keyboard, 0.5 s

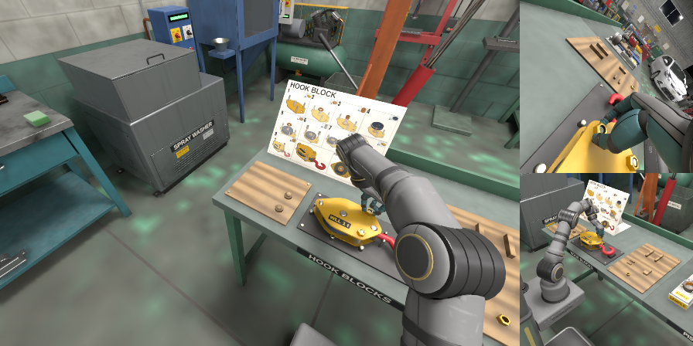R 322 526 384, -1 100 1, 82 1 -58, 7, tips 13 26 104, 14 52 105, 6 37 52. Base. Camera 589, 0 70 72, 100 0 0

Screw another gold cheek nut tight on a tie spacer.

> a1 r1 e8 x7 thumb 0 -6 2 index -2 7 4 middle 0 1 0
